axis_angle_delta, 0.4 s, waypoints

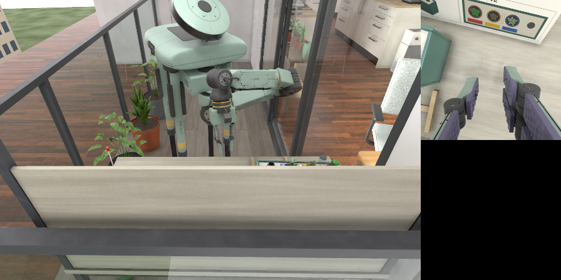R 550 -96 211, 31 -6 -95, -21 -98 -1, 28. Base. Camera 1230 -437 807, -74 31 -59, 40 92 -3

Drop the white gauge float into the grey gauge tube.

position: -7.9 -12.9 1.1; rotation: -0.03 -0.02 -1.00 20.4
